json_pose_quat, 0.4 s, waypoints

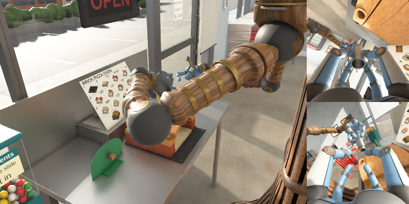R 540 -170 289, 0 100 0, 26 0 -97, 62, tips 0 -40 179, 41 0 179, 0 41 179, -40 0 179. L 557 28 319, 2 -86 -50, 25 49 -83, 34, tips 0 26 178, 26 0 178, 0 -27 178, -28 0 178. Base. Camera 37 1026 787, 47 -77 -43, -86 -50 -4
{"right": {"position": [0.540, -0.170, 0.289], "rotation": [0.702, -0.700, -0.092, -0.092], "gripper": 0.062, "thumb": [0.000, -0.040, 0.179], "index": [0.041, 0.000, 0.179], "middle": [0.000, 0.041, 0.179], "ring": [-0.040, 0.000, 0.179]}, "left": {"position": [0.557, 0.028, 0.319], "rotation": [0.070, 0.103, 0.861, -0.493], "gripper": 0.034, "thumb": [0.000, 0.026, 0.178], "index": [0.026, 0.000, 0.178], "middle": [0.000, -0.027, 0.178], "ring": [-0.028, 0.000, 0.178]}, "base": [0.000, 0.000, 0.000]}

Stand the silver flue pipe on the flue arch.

{"right": {"position": [0.541, -0.170, 0.289], "gripper": 0.063, "index": [0.040, 0.000, 0.179], "ring": [-0.041, 0.000, 0.178]}, "left": {"position": [0.534, 0.017, 0.318], "rotation": [0.042, 0.113, 0.949, -0.291], "gripper": 0.019, "thumb": [0.000, -0.001, 0.163], "index": [-0.009, -0.001, 0.155], "middle": [0.000, 0.013, 0.152], "ring": [0.009, 0.000, 0.154]}}
